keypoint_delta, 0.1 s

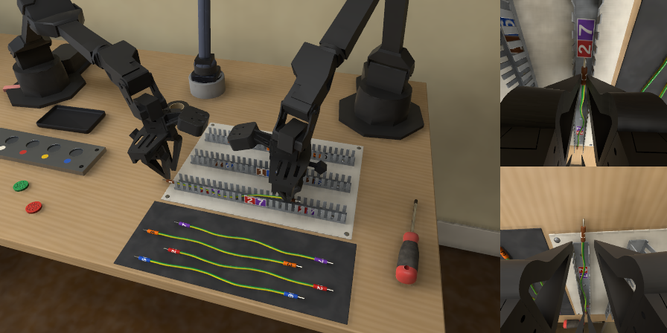R -175 530 595, 16 99 -6, 28 1 96, 26. L 57 531 519, -6 100 3, -29 1 -96, 5. Camera 566, -1 66 75, 100 2 0

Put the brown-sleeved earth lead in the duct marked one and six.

R501515501499500495501500503 L500500500502500504499500496
